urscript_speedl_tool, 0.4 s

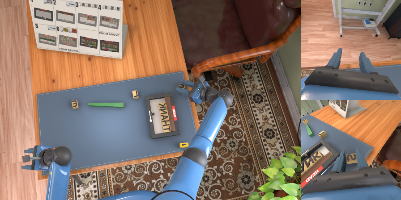R 149 1418 542, -72 53 46, 54 0 84, 33. L -498 1360 198, -79 62 4, 4 0 100, 54. Base. Camera 2211, 0 95 32, 100 0 0

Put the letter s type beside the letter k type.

speedl(in_tool([0.082, -0.030, -0.029, -0.23, -0.01, 0.14]), a=5) # right
rq_move(176) # right
speedl(in_tool([0.000, 0.000, 0.000, 0.00, 0.00, 0.00]), a=5) # left
rq_move(108) # left
set_base([0.000, 0.000, 0.000])
